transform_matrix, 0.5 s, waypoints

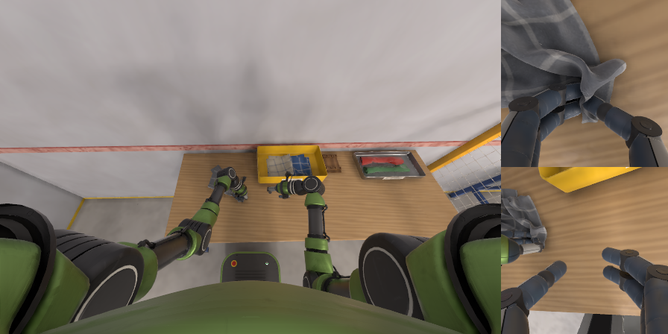R 443 -132 173, 21 25 -94, -9 -96 -28, 39, tips 0 -29 146, 12 28 147, -12 28 147. L 484 64 15, 2 3 -100, -44 -90 -4, 0, tips 0 6 141, 12 -8 144, -12 -9 144. Base. Head 0 58. Camera 102 0 978, 53 0 -85, 0 -100 0
right matrix: 0.973 -0.091 0.214 0.443 -0.145 -0.957 0.251 -0.132 0.181 -0.275 -0.944 0.173; gripper: 0.039; thumb: 0.000 -0.029 0.146; index: 0.012 0.028 0.147; middle: -0.012 0.028 0.147
left matrix: 0.899 -0.437 0.020 0.484 -0.438 -0.899 0.035 0.064 0.002 -0.040 -0.999 0.015; gripper: 0.000; thumb: 0.000 0.006 0.141; index: 0.012 -0.008 0.144; middle: -0.012 -0.009 0.144
base: 0.000 0.000 0.000
head: -0.001 1.014

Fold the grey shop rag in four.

right matrix: 0.973 -0.091 0.213 0.444 -0.145 -0.957 0.251 -0.132 0.181 -0.275 -0.944 0.173; thumb: 0.000 -0.028 0.146
left matrix: 0.899 -0.437 0.021 0.483 -0.437 -0.899 0.032 0.062 0.005 -0.039 -0.999 0.013; thumb: 0.000 -0.013 0.130; index: 0.012 0.008 0.136; middle: -0.012 0.008 0.136
